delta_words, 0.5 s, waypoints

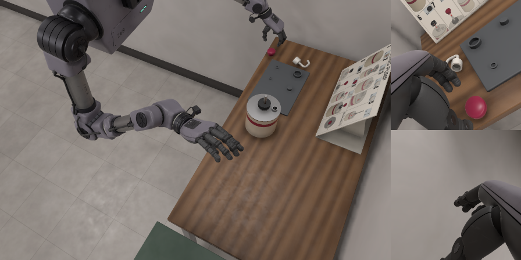R 32 776 398, 59 46 -66, 43 -87 -23, 96, tips 15 -12 123, 26 105 124, 5 106 125, -16 106 122, -40 102 103. L 305 1155 1215, 0 100 0, -87 0 49, 55, tips 15 -12 125, 24 -82 125, 5 -82 125, -11 -40 66, -27 -38 59. Base. Camera 1240, -6 85 52, 100 7 0

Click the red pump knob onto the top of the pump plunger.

R right 0 tipaway 0 L right 1 down 55 near 8 tipaway 0 close 4t501498500i500502500m500502499r500499500l500500500 B500500500
